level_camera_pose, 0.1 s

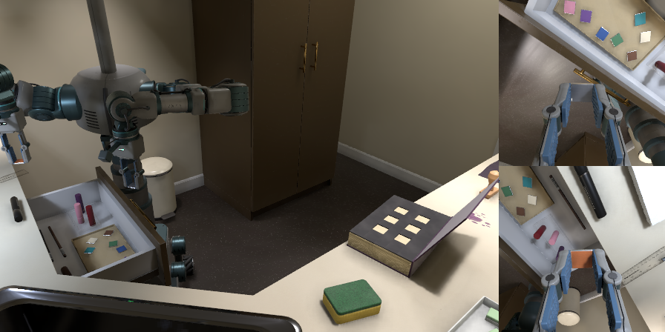R -639 453 934, 0 100 1, -99 0 -16, 25. L -323 517 907, 0 100 -1, -94 0 34, 25. Base. Camera 743, 0 46 89, 100 0 0
R340613484500600501401500484025 L419629477500600499406500534025 B500500500

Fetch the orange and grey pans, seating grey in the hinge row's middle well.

R340613484500600501401500484015 L425625482500600500402500519015
